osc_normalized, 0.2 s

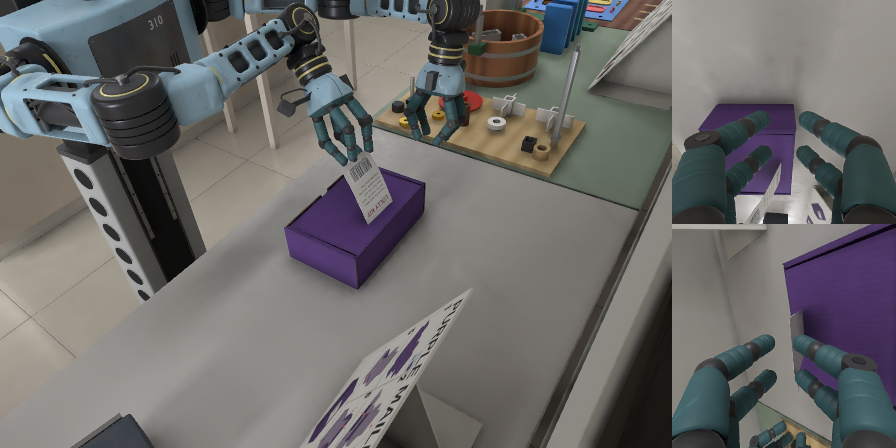R 523 45 996, 59 -22 -77, -74 22 -63, 15, tips 19 -15 131, 19 16 131, -19 18 131, -19 -15 131. L 595 213 950, -2 -24 -97, 100 -9 0, 24, tips 19 20 131, 19 -20 131, -19 -20 131, -19 20 131. Base. Camera 898 -567 1486, -43 60 -67, 86 51 -8

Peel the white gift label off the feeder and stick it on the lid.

[-0.043, 0.003, -0.041, 0.001, -0.046, -0.001, 0.73, 0.000, 0.000, 0.000, 0.000, 0.000, 0.000, 0.000, 0.000, 0.000, 0.000, 0.000, 0.000, 0.000, 0.000, 0.000, 0.000, 0.000, 0.000, 0.56, 0.000, 0.000, 0.000, 0.000, 0.000, 0.000, 0.000, 0.000, 0.000, 0.000, 0.000, 0.000, 0.000, 0.000, 0.000]
